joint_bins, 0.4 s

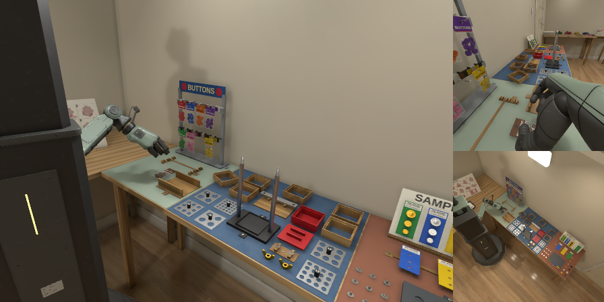R joints 58 1 113 134 92 -70, 190 -490 114, 13 -57 -81, -97 -23 0, 33, tips 21 20 133, 21 92 134, 8 52 90, -13 48 80. Torso joints 638. Base. Camera -827 -32 552, 72 -60 -36, -63 -78 4

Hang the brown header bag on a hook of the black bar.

135 130 107 142 146 109 73 128 128 128 128 128 128 128 128 128 128 128 128 128 128 128 128
